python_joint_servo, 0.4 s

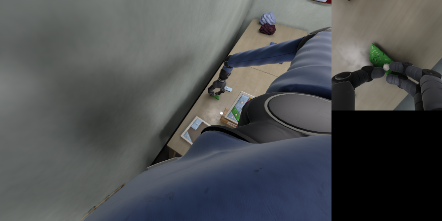R joints 69 77 -112 79 -48 3 37, 536 -815 17, 0 1 -100, 55 84 1, 5, tips 0 -16 159, 15 14 160, -15 9 160. Torso joints 903. Base. Head -30 58. Camera 115 -46 929, 46 -26 -85, -50 -87 0
arm.servo_j([1.208, 1.346, -1.946, 1.375, -0.834, 0.051, 0.643])
arm.gripper.move(0.005)
arm.move_thumb(0.000, -0.016, 0.159)
arm.move_index(0.015, 0.014, 0.160)
arm.move_middle(-0.015, 0.009, 0.160)
torso.move(0.903)
base.move(0.000, 0.000, 0.000)
head.move(-0.524, 1.008)

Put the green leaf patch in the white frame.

arm.servo_j([1.240, 1.429, -1.897, 1.555, -0.915, -0.036, 0.738])
arm.gripper.move(0.003)
arm.move_thumb(0.000, -0.015, 0.158)
arm.move_index(0.015, 0.013, 0.160)
arm.move_middle(-0.015, 0.010, 0.160)
